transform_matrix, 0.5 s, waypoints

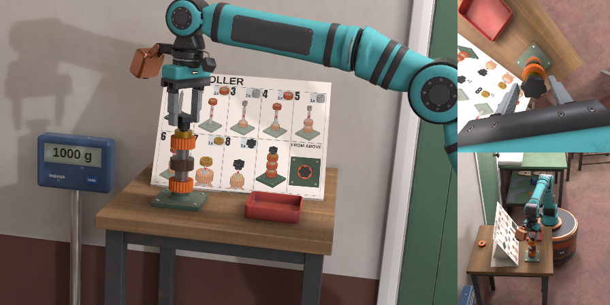R 905 183 196, 0 0 -100, 16 99 0, 60. Base. Camera -6 1515 528, 49 -83 -24, -85 -52 6
matrix: -0.987 0.159 0.002 0.905 0.159 0.987 0.002 0.183 -0.002 0.002 -1.000 0.196; gripper: 0.060
base: 0.000 0.000 0.000

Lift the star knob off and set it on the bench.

matrix: -0.147 0.989 -0.005 0.905 0.989 0.147 -0.004 0.183 -0.003 -0.006 -1.000 0.196
